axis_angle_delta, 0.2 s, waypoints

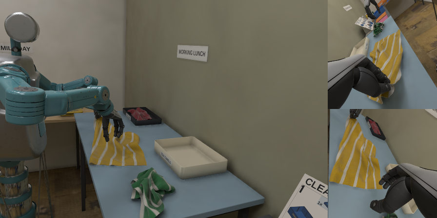R 413 -272 171, 0 0 -100, 76 65 0, 44, tips 15 17 124, 21 77 125, 4 76 125. L 425 223 119, 0 0 -100, -35 94 0, 0, tips 15 -37 124, 22 -48 125, 8 -48 126. Base. Camera 207 -1276 551, 39 89 -24, 92 -38 5

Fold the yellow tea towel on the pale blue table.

right gripper: 4.5; thumb: 0.0 0.0 0.0; index: 0.0 0.0 0.0; middle: 0.0 0.0 0.0
left position: -0.1 1.7 0.3; rotation: 0.01 0.04 -1.00 0.8; thumb: 0.3 -2.8 -1.2; index: -0.3 1.7 -0.9; middle: -0.3 0.9 -0.5
base: 0.0 0.0 0.0
